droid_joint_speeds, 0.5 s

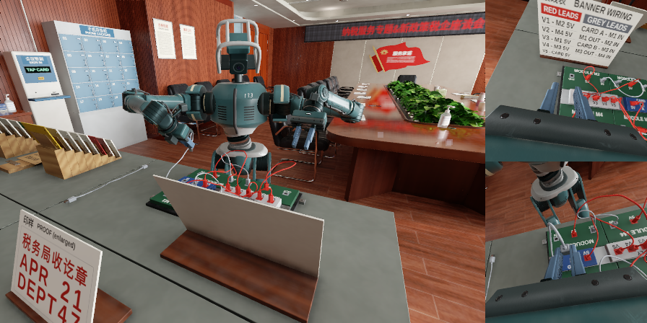R joints 100 37 -98 84 -40 106 -108, 392 -147 225, -66 24 -71, 34 94 -1, 15. L joints 69 76 -50 124 -102 67 25, 480 271 268, 66 -29 -70, -40 -92 0, 30. Torso joints 358. Base. Camera 1227 173 512, -92 -12 -38, -12 99 -1

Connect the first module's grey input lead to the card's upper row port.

[-0.32, -0.03, -0.14, -0.03, -0.25, -0.28, -0.25, 1.00, 0.00, 0.00, 0.00, 0.00, 0.00, -0.01, 0.00, 0.73, 0.001, 0.000, 0.000, 0.000]
